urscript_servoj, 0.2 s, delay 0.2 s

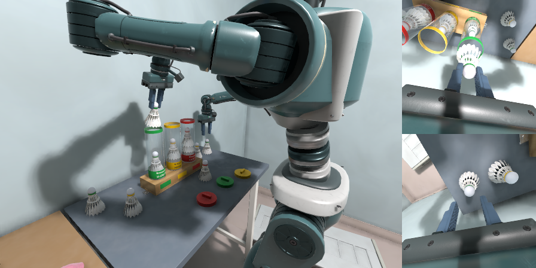R joints 70 37 -82 52 -100 76 -155, 584 -339 133, 1 0 -100, 17 99 0, 44. L joints 101 33 -92 102 -96 86 -110, 503 112 365, 30 1 -95, -1 100 1, 24. Torso joints 483. Base. Camera -77 565 461, 59 -76 -29, -79 -61 0
servoj([1.2214, 0.6414, -1.4306, 0.9145, -1.7534, 1.3333, -2.6991]) # right
rq_move(153) # right
servoj([1.7685, 0.5781, -1.6113, 1.7827, -1.6822, 1.5082, -1.9223]) # left
rq_move(200) # left
set_torso([0.483])
set_base([0.000, 0.000, 0.0000])

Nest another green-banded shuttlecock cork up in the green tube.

servoj([1.1815, 0.6343, -1.4379, 0.9122, -1.7634, 1.2893, -2.6811]) # right
servoj([1.7656, 0.5840, -1.6479, 1.7952, -1.6941, 1.4725, -1.9109]) # left
rq_move(206) # left
